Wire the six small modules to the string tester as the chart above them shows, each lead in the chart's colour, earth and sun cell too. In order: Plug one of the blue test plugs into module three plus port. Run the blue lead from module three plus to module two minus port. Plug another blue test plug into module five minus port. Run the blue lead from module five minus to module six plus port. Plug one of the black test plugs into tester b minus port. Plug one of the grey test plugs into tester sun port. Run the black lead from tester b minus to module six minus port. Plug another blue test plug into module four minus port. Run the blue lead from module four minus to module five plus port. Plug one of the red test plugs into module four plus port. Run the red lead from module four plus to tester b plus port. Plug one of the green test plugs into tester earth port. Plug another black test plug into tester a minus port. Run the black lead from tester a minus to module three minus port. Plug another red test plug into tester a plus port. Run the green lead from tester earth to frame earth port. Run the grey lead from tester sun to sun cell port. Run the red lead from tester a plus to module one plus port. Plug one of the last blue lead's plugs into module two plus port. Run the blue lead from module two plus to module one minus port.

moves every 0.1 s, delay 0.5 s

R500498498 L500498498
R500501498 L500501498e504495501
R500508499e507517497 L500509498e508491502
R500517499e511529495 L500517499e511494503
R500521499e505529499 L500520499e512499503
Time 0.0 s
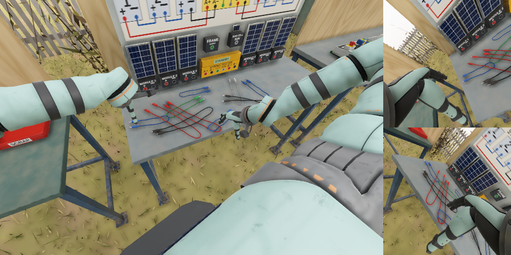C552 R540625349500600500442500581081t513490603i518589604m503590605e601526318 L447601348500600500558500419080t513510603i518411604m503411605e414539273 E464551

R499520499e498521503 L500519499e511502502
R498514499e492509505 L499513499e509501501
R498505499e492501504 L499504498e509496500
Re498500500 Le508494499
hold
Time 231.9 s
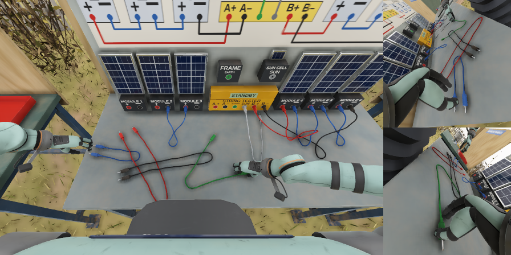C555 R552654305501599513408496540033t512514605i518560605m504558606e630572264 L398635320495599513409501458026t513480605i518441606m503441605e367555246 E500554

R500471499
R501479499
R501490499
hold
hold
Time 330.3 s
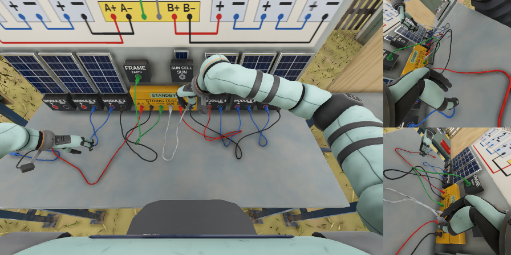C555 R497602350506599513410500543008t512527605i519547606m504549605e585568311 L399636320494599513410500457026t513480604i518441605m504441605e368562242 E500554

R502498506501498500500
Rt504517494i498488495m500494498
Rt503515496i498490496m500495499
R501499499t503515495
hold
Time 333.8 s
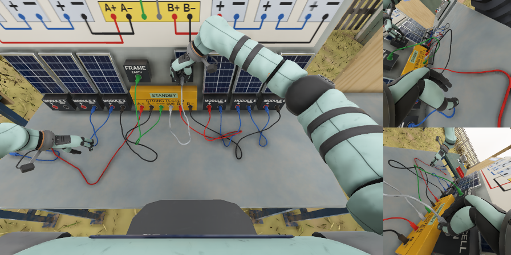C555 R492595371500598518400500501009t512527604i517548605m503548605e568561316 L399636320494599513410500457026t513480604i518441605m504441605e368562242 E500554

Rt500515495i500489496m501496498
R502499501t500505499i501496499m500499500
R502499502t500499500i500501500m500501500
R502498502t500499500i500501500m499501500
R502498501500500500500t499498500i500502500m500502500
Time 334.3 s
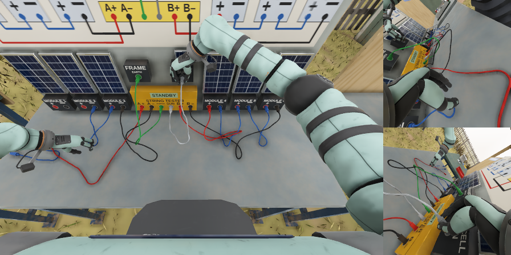C555 R492595372500598518400500501009t513527605i518548606m503548605e567561316 L399635320494599513410500457026t513480604i518441605m504441605e368562242 E500554

R502500496497499500500t499498500i500502500m500503500
R502500491494499500500t499496500i500506500m500505500
R502499492t500498500
Rt500500499i500503500
hold
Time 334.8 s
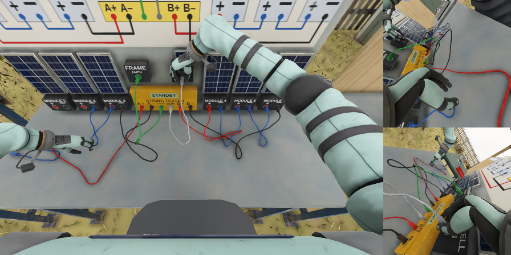C555 R492595373500598518400500501012t513525605i518550606m503549605e567561316 L399636320494599513410500457026t513480604i518441605m504441605e368562242 E500554

Rt500501500
Rt500503500i500495499m500497500
Rt500504500i500493499m500495500
R502498499t500505500m500495500
R502498498t500504500i500495500m500495500
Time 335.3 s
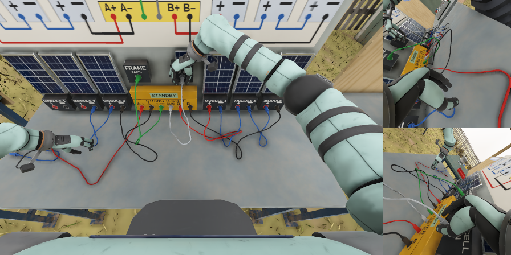C555 R493595370500599513400500500020t513522605i518555606m503555605e567561316 L399636320494599513410500457026t513480604i518441605m504441605e368562242 E500554

Rt500501500i499500500m500499500
Rt502515495i499491496m501495497
Rt504529486i499482491m501490494
Rt506537478i499476487m501486492
Rt505535479
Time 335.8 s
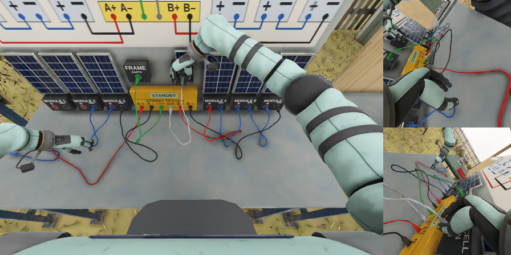C555 R493595370500599513400500500011t513526605i518550605m503551606e567561316 L400636320494599513410500457026t513480604i518441605m504441605e368562242 E500554

R503498503499500500500i501476487m500485493
R503498505m500485492
R504499506
R505500508
R505500510
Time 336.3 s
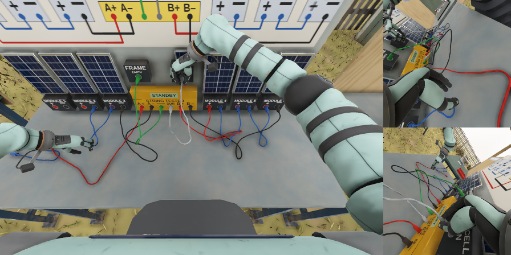C555 R493595370500599513400500500006t512530603i516547604m504550605e567561316 L400636320494599513410500457026t513480604i518441605m504441605e368562242 E500554

R505500512
R506501513
R506501513
R507501512
hold
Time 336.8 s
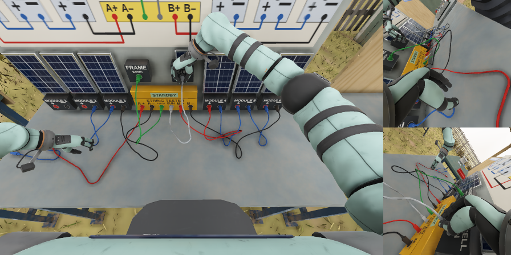C555 R494595373500599511400500499005t513531603i518547605m506550605e565561318 L400635321494599513410500457026t513480604i518441605m504441605e368562244 E500554

R506501512t504534479i497474486m498483492
R504501511
R502501505
R500501499
R500501498
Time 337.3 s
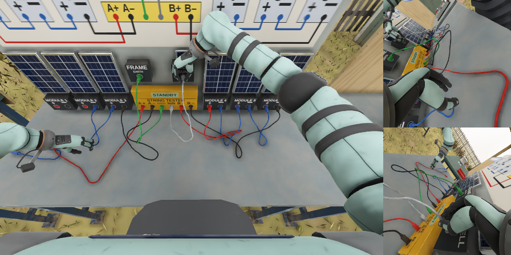C554 R494595375500599511400500498005t514532603i518548605m507551606e564560319 L400635321494599514410500457026t513480604i518441605m504441605e369562245 E500554

R501500499500500500500
hold
hold
Rt503527486i497481490m496487494 L509495505500497499500
R502499500t501510497i499494498m498496499 L519491512500495499500
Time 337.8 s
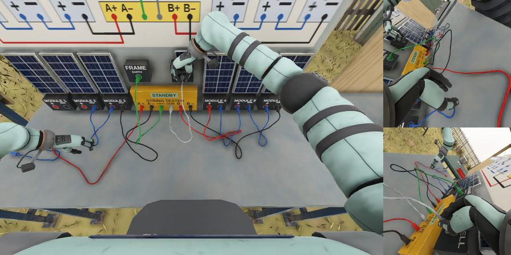C555 R493595373500599512400500499005t514531603i519547605m509550606e564560317 L400635321494599513410500457026t513480604i518441605m504441605e368562243 E500554

R502498500t501500500i500501500m501501500 L529488518500494499500
R502497499t500499500i500502500m502501500 L535486523500494499500
R502493497t500499499i500502499m502502499 L538484524500494498500
R502489493t500499499i500502499m501502499 L537484523500494498500
R507484482500503500500t500495500i500506500m500505499 L530486518501494498500
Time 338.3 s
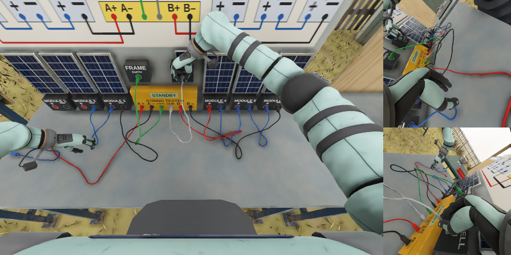C555 R493595373500599511400500499005t514531603i519547605m507550606e564560317 L402635322494599513411501455026t513480604i518441605m504441605e368562243 E500554

R515484471501505500500t499492501i500509501m498507500 L522489513501494498500
R527493466501506501500t499493501m497504500 L513493506
R537504468500505501500t499495501i499504500 L505497500500499500500
R541510472499505500500m497500500
R542513476499504500500m497500500
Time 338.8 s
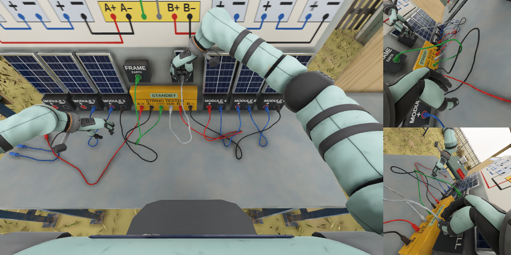C555 R494592370500599512400500500011t514528603i519550604m509554606e566559316 L420628334495599512417503445026t513480604i518441605m504441605e370564254 E500554

R543515478499504500500i499500500
R543517479499504500500
R543517480499503500500
R544518481499503500500
R544518482500503499500
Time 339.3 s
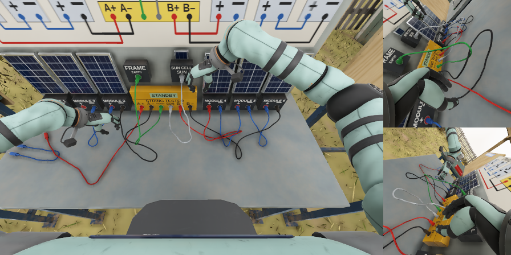C555 R508591356501599513400499510026t513520604i519558605m506559606e590562310 L424626337496599512419504441026t513480604i518441605m504441605e371566259 E500554

R544518482500503499500
R543519483500503500500
R543519484499503500500
R543519484499503499500
R542519485500503499500
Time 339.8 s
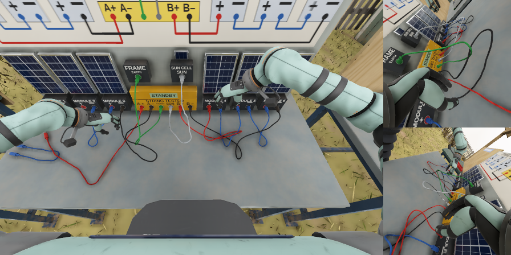C555 R534602344501599513402499517026t513520605i518558605m503559606e612567294 L424626337496599512419504441026t513480604i518441605m504441605e371566258 E500554

R542519485500504500500
R542519485500504500500
R542520485500503499500
R543520486500503499500
R543520486500504500500
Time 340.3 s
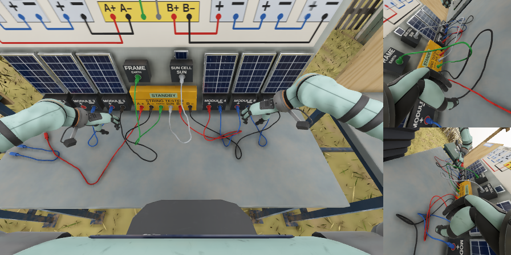C555 R555612336502599513403500523026t513520605i518558605m503559606e627567274 L424626337496599512419504441026t513480604i518441605m504441605e371566259 E500554

R542520486500505500500
R542520487500505499500
R541519488501505499500
R533516489501506499500
R523511492500506499500
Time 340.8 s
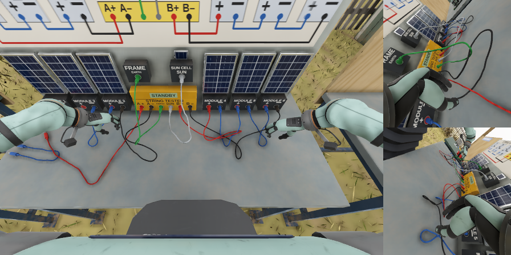C555 R581624328503599513405499530026t513520605i518558605m503559606e634563257 L424626338496599512419504441026t513480604i518441605m504441605e371566259 E500554

R512505495500504499500
R504500498
hold
hold
hold
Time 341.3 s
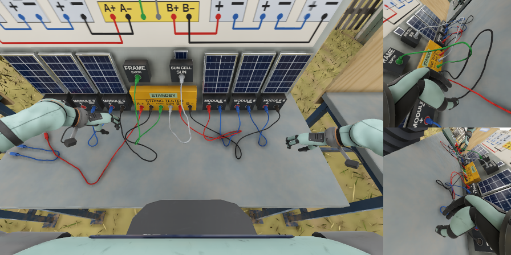C555 R602635322505599513408499540026t513520605i518558605m503559606e636563245 L424626338496599512419504441026t513480604i518441605m504441605e371566259 E500554

hold
R498498499
hold
hold
R499499499
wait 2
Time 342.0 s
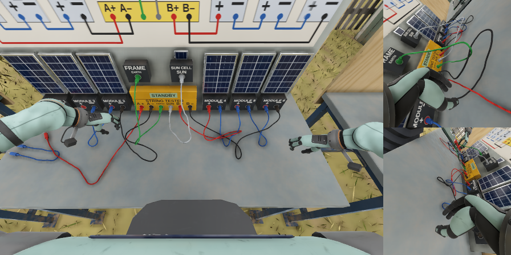C555 R605636322506599513409500542026t513520605i518558605m503559606e636562244 L424626338496599512419504441026t513480604i518441605m504441605e371566259 E500554

R500498499 B500502500
B500510500
B500520500
B500530500
B499540500
B499548499
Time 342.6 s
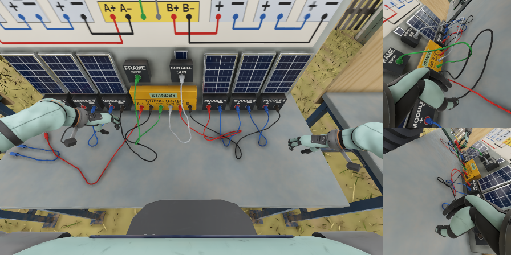C555 R604636322506599513409500542026t513520605i518558605m503559606e636562244 L424626338496599512419504441026t513480604i518441605m504441605e371566259 E500554

R496497499500500500500 B500555499
R499498499 B500560500
B499563500
B499565499
B499565499
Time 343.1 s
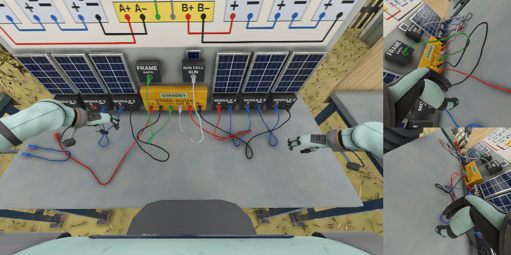C555 R603636321506599513409500542026t513520605i518558605m503559606e637562244 L423626338496599512419503441026t513480604i518441605m504441605e372566259 E500554

B499564500
B500561500
B500556500
B499550500
B499542500
